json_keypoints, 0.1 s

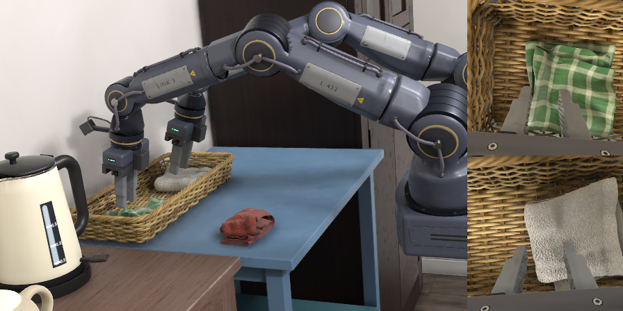R 692 26 852, 31 -1 -95, 0 -100 0, 38. L 696 261 852, 19 -5 -98, 0 -100 5, 28. Base. Camera -159 1558 1337, 41 -88 -26, -91 -39 -10
{"right": {"points": [655.2, 26.4, 966.1, 692.6, 54.9, 851.9, 692.4, -3.2, 852.1]}, "left": {"points": [673.0, 266.7, 969.2, 695.9, 236.4, 852.8, 695.9, 284.6, 850.3]}, "base": [0.0, 0.0, 0.000]}

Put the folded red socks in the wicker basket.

{"right": {"points": [642.7, 18.5, 1004.0, 680.2, 47.1, 889.9, 680.0, -11.1, 890.1]}, "left": {"points": [659.3, 268.5, 1006.2, 681.1, 237.6, 889.8, 680.7, 285.8, 887.0]}, "base": [0.0, -0.1, 0.000]}
